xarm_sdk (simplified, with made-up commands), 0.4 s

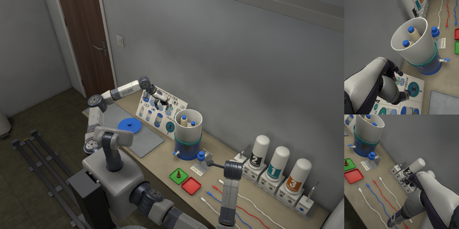R 420 -400 403, 0 0 -100, 92 39 0, 96, tips 15 -12 123, 21 106 124, 4 106 125, -13 107 122, -28 104 102. L 614 275 314, 1 0 -100, -66 75 -1, 26, tips 15 -18 124, 15 -76 126, 6 -44 74, -10 -41 65, -22 -39 58. Base. Camera -320 -764 1519, 52 53 -67, 71 -71 -1
right.set_servo_cartesian([419.9, -400.0, 403.4, 179.9, -0.1, 113.1])
right.set_gripper_position(850)
right.move_thumb(15.0, -12.1, 123.1)
right.move_index(21.1, 105.7, 124.2)
right.move_middle(4.0, 106.3, 125.3)
right.move_ring(-12.5, 106.7, 121.6)
right.move_little(-28.1, 104.4, 102.2)
left.set_servo_cartesian([613.5, 275.4, 313.8, -179.7, 0.2, -138.6])
left.set_gripper_position(233)
left.move_thumb(15.2, -18.4, 124.1)
left.move_index(15.2, -75.5, 125.6)
left.move_middle(5.9, -43.7, 73.6)
left.move_ring(-10.0, -40.6, 65.3)
left.move_little(-21.8, -39.5, 58.2)
base.move(0.0, 0.0, 0.0)

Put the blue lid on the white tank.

right.set_servo_cartesian([419.6, -399.9, 403.4, 180.0, -0.1, 113.1])
right.move_thumb(14.9, -12.0, 123.1)
left.set_servo_cartesian([582.9, 366.5, 235.8, -179.7, -0.1, -142.2])
left.set_gripper_position(232)
left.move_thumb(15.8, -18.3, 124.1)
left.move_index(15.2, -75.4, 125.6)
left.move_middle(5.8, -43.9, 73.9)
left.move_ring(-9.9, -40.4, 66.4)
left.move_little(-21.4, -39.4, 59.1)
base.move(0.0, -0.1, 0.0)
